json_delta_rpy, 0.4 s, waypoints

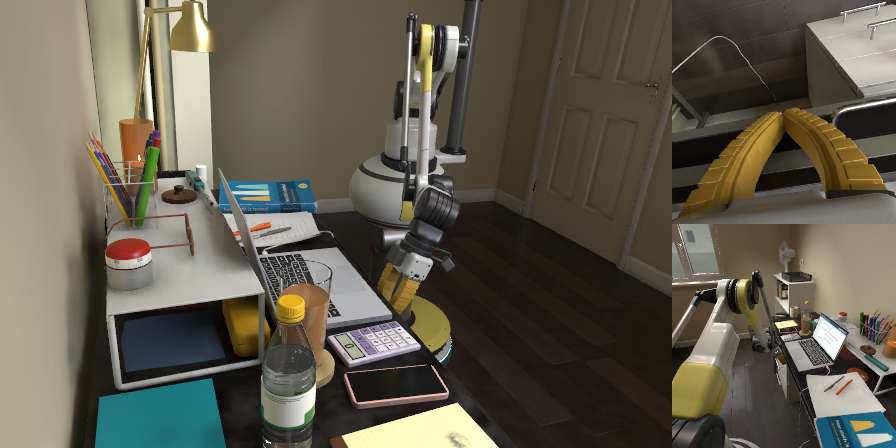R 602 -339 4, 0 -40 -92, 100 0 0, 0. Camera 1458 -774 590, -87 33 -37, 33 94 5

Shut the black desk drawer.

{"arm": {"position": {"x": 0.4, "y": 46.4, "z": 50.2}, "rotation": {"roll": -0.3, "pitch": 0.4, "yaw": 0.0}, "grip": 0.33}}
